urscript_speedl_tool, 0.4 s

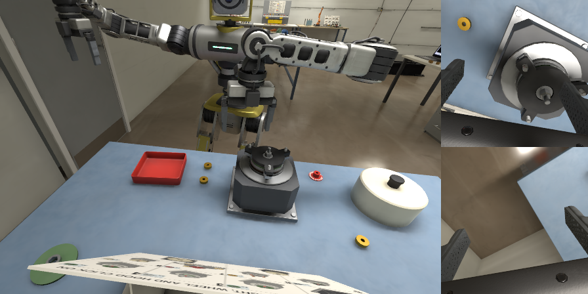R -469 167 757, 0 100 0, 89 0 -45, 110. L 78 277 500, -1 100 0, 100 1 6, 110. Base. Camera 498, 1 57 82, 100 -2 0

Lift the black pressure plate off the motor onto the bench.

speedl(in_tool([0.000, 0.000, 0.000, 0.00, 0.00, 0.00]), a=5) # right
rq_move(0) # right
speedl(in_tool([-0.101, 0.140, 0.070, 0.00, 0.01, 0.45]), a=5) # left
rq_move(0) # left
set_base([0.000, 0.000, 0.000])
